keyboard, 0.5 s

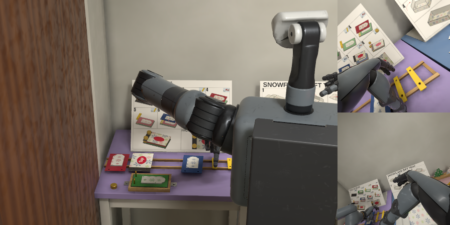R 497 574 1427, -80 50 33, 38 1 92, 96, tips 17 -13 122, 29 106 123, 6 107 125, -18 107 121. L 172 942 1630, 0 100 2, -6 2 -100, 89, tips 17 6 123, 28 -100 125, 6 -99 125, -13 -40 67. Base. Camera 1787, 0 42 91, 100 1 0

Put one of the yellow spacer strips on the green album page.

L> a1 f20 k1 x1
